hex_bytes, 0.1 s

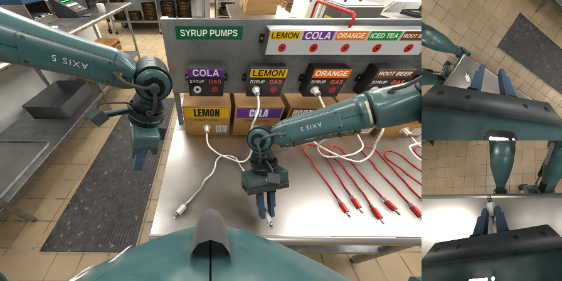R 152 472 187, 12 82 -56, -98 0 -21, 16. L -179 333 259, -37 92 -15, -38 0 93, 30. Base. Head 0 46. Camera 519, 0 72 70, 100 0 0

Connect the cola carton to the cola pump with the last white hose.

8027F580580E8007FFFFC74074E86B88D86B6D6B9B800800800800800
